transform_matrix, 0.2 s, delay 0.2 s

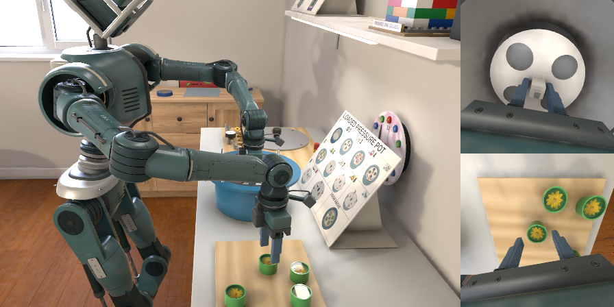R 546 -331 69, 0 0 -100, 39 -92 0, 58. L 482 2 77, -1 1 -100, 14 -99 -1, 34. Base. Camera 534 -1089 635, -10 91 -39, 99 12 1
right matrix: 0.919 0.394 -0.005 0.546 0.394 -0.919 -0.004 -0.331 -0.006 0.002 -1.000 0.069; gripper: 0.058
left matrix: 0.990 0.142 -0.007 0.482 0.142 -0.990 0.007 0.002 -0.006 -0.008 -1.000 0.077; gripper: 0.034
base: 0.000 0.000 0.000

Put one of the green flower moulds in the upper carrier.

right matrix: 0.917 0.398 -0.005 0.546 0.398 -0.917 -0.004 -0.331 -0.006 0.002 -1.000 0.067
left matrix: 0.990 0.142 -0.006 0.482 0.142 -0.990 0.007 0.002 -0.005 -0.008 -1.000 0.080; gripper: 0.042
